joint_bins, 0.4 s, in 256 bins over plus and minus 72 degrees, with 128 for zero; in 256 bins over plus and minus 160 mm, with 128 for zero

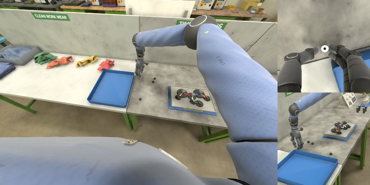R joints 96 -15 -122 59 -64 21 -4, 833 278 33, 0 0 -100, -99 17 0, 32, tips 0 -28 176, 15 27 178, -15 27 178. Torso joints 722. Base. Camera 127 25 718, 54 21 -81, 35 -93 0

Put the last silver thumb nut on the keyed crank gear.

128 128 128 128 128 128 128 53 128 128 128 128 128 128 128 128 128 128 128 128 128
